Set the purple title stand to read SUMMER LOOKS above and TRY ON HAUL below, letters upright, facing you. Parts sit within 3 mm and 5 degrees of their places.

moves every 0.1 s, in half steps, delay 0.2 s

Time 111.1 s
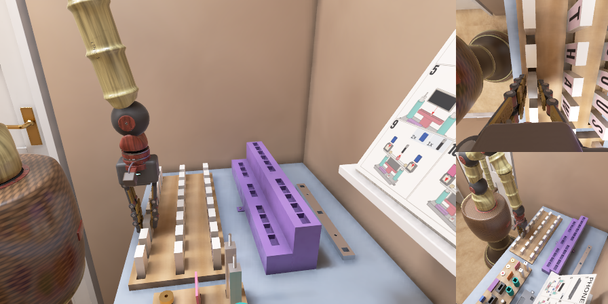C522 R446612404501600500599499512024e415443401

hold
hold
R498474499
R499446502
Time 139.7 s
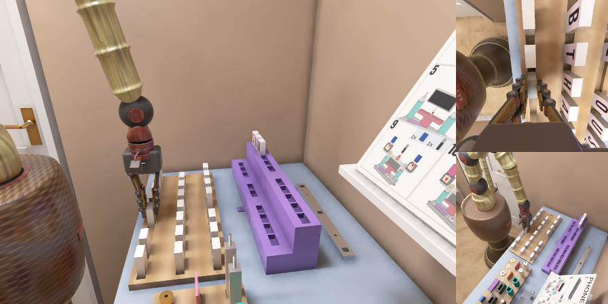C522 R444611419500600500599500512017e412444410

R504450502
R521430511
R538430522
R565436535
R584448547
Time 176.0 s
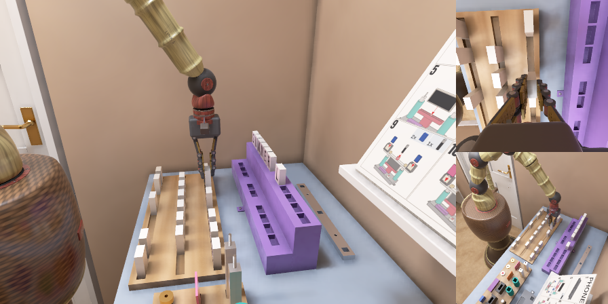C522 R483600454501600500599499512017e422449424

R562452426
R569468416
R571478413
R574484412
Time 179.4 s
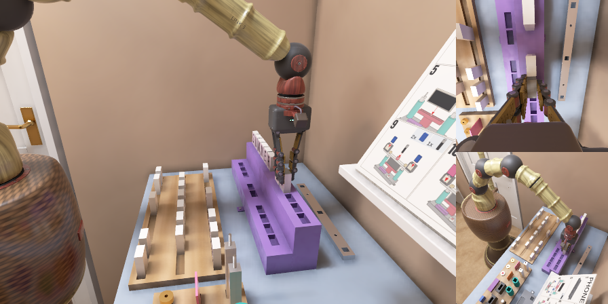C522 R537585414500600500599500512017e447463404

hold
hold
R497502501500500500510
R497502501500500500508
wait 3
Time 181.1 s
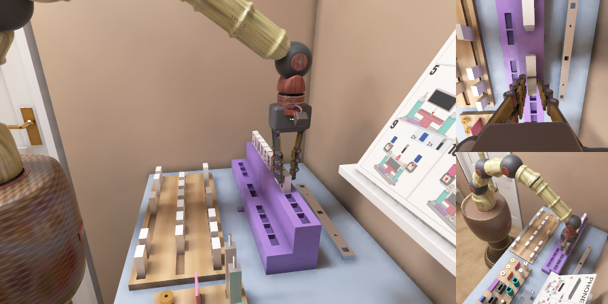C522 R537582414500600500599500512025e446462404

R428506492
R406530491
R399542491
R397550491
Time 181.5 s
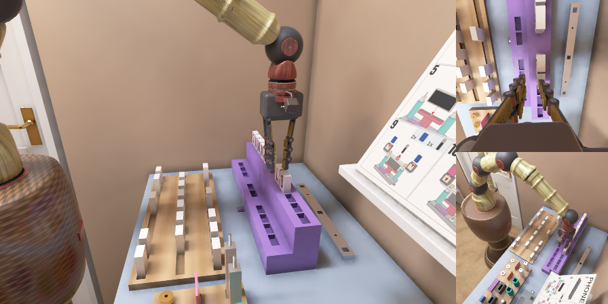C522 R530576413500600500599500512029e439454403

R399552491
R400554490
R403556489
R411558491
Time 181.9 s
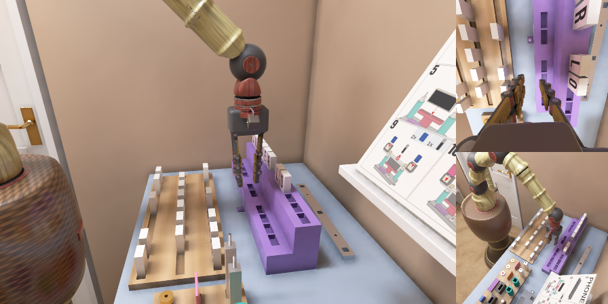C522 R510585411501600500599499512031e430448402

R423558492
R446550495
R469538495
R487522498
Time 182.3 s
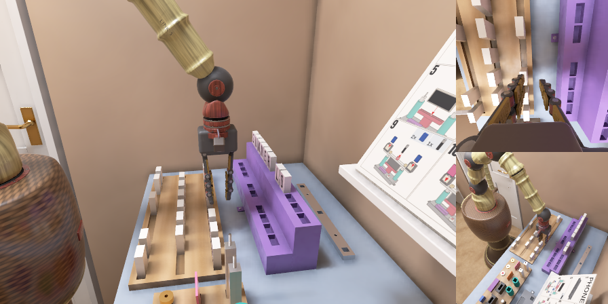C522 R492597410501600500599499512031e426447402

hold
hold
hold
hold
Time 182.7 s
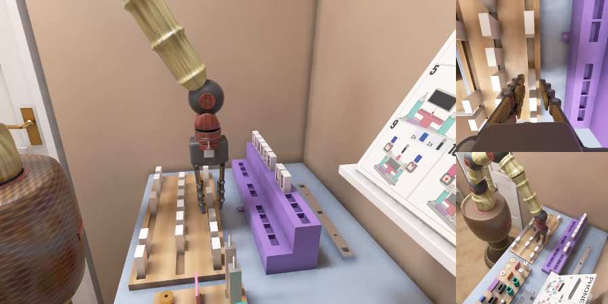C522 R488602409500600500599500512031e427449402

R499520497
R497538496
R496548498
R500540500500500500481
R498528499
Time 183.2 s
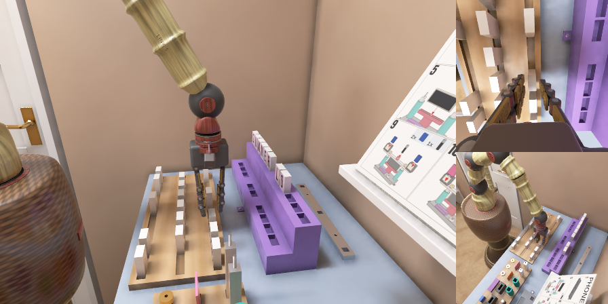C522 R488604409500600500599500512031e429451402

R496516498
hold
hold
hold
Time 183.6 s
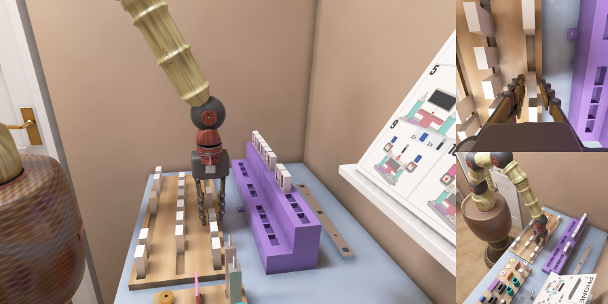C522 R488611409499600500599501512031e432455403

hold
hold
hold
hold
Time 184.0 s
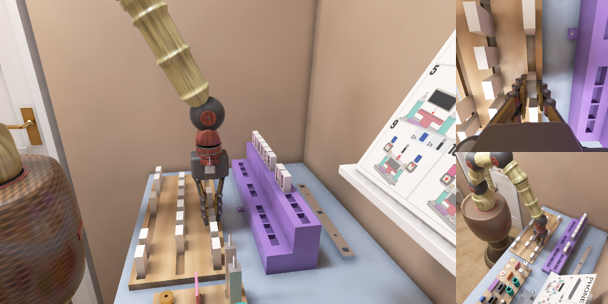C522 R488611409500600500599500512018e432455403

R500478500
R503454499
R516428495
R529422488
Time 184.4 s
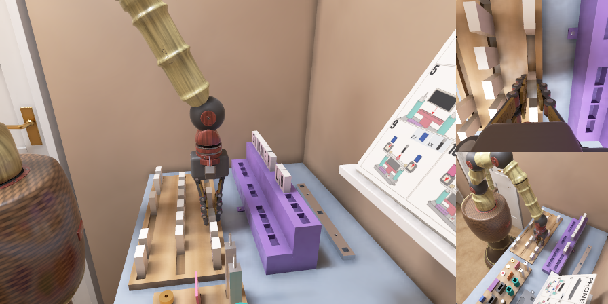C522 R488611409500600500599500512017e431454403

R555420481
R568428476
R582436472
R587444470
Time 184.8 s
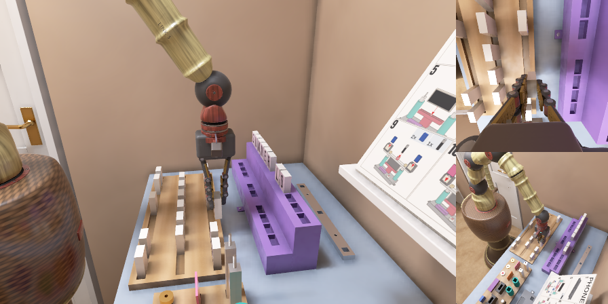C522 R494595407500600500599500512017e426447401

R590450472500500500500
R593454475
R596462483
R596470492
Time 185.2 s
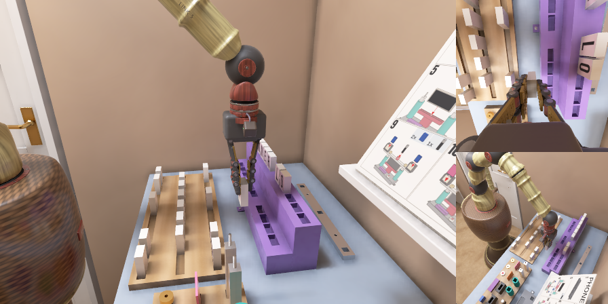C522 R511583401499600500599501512017e431448397

R589490507498500499500
R579506517
R554520521
R532522516501500498500
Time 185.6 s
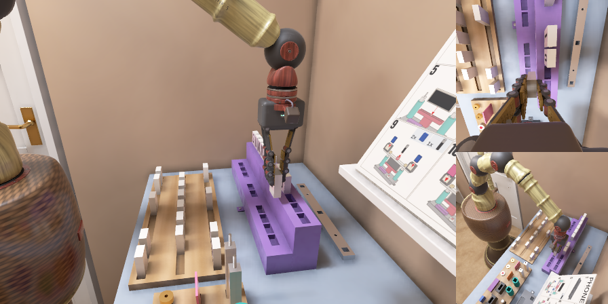C522 R530577400498600500599502512017e441456397

R510514507
R501506503
hold
Re511500501
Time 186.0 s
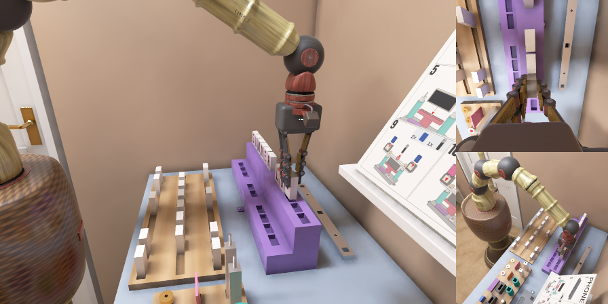C522 R539581403498600500599502512017e447463398

hold
hold
hold
R497504501
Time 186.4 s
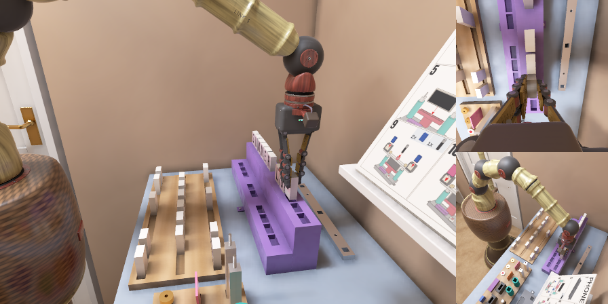C522 R539581403498600500599502512017e447462398

R496508500
R496510500
R498510499
R500512500
R498518499
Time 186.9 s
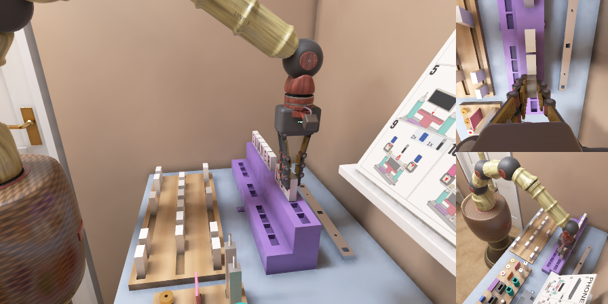C522 R538582403498600500599502512017e448463398

R498518499
R498514499
hold
hold
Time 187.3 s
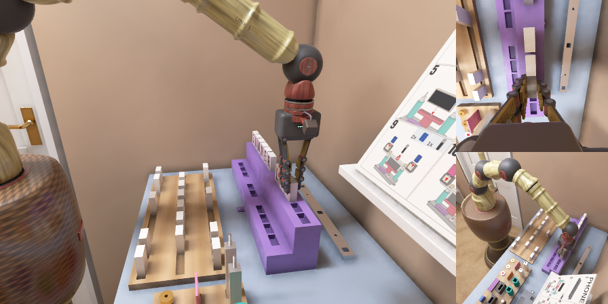C522 R539585403499600500599501512017e448464398

hold
R497502501501500498510
R497502501501500498508
hold
hold
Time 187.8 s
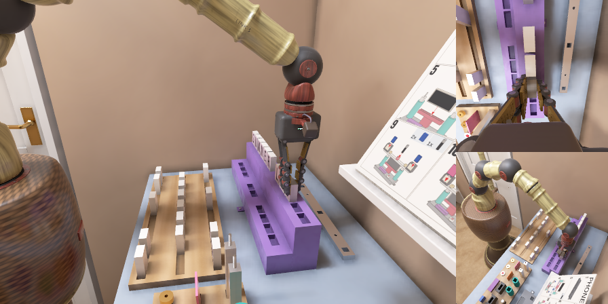C522 R539586403499600500599501512017e449465398

hold
hold
hold
hold
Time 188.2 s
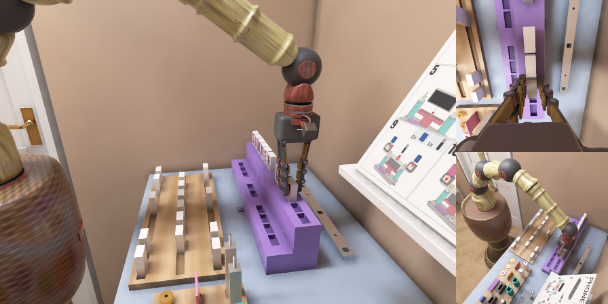C522 R539586403499600500599501512025e449464398

R498472499
R496444500
R487420503
R474422507500500500506
R447442516
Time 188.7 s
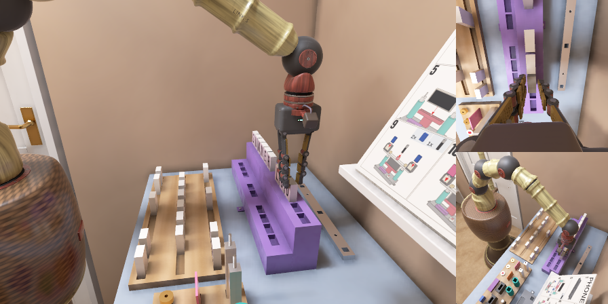C522 R538579403500600500599500512025e447462398

R420470525499500502500
R396500533
R391516534
R385526536
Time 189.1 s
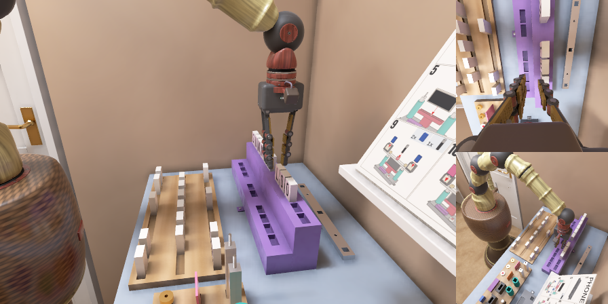C522 R527569406500600500599500512026e437451399

R388528535
R388530535
R386532534
R386530534
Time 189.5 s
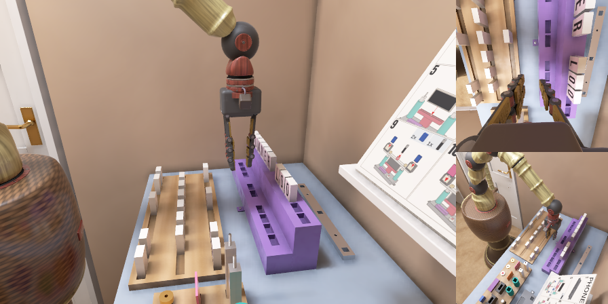C522 R505574414500600500599500512031e424442402

R386530534500500500500
R388530535
R388530535
R388530535
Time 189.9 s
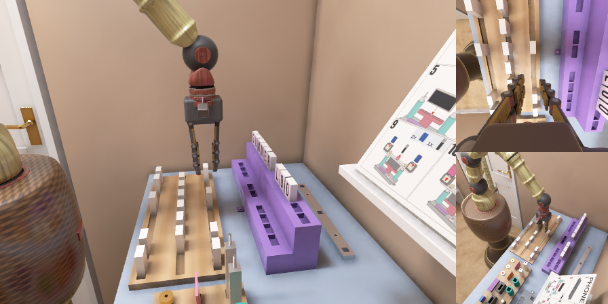C522 R485579420500600500599500512031e413436405

R387532533
R389536533
R394544532
R410556528
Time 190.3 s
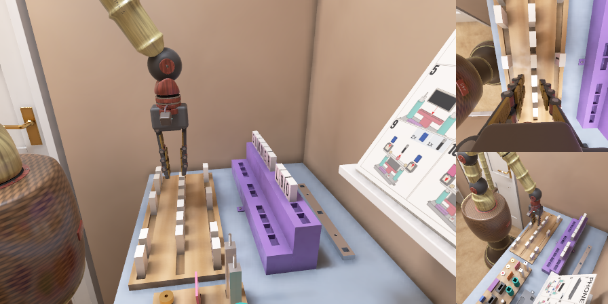C522 R460586428501600499599500512031e403433408

R429564520
R458560512
R478550504
R496528500
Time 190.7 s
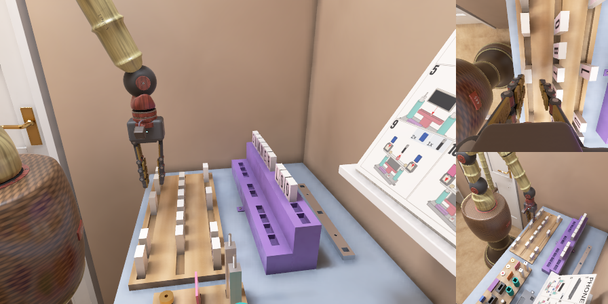C522 R443597434500600499599500512031e400435413

R496510498
hold
hold
hold
